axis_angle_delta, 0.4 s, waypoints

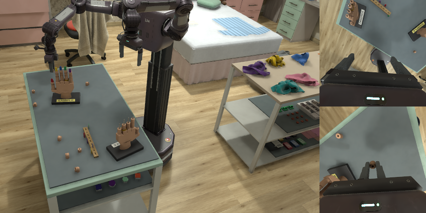R 577 -387 959, 1 0 -100, -80 -60 -1, 18. L 526 244 1267, 0 0 -100, 0 -100 0, 110. Base. Camera 1558 1148 1978, -67 -45 -59, -61 79 10

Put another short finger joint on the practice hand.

right position: -2.2 8.8 13.1; rotation: 0.23 0.75 0.62 0.8; gripper: 0.0
left position: 0.1 0.1 0.0; rotation: -1.00 0.05 0.02 0.1
base: 0.0 0.0 0.0
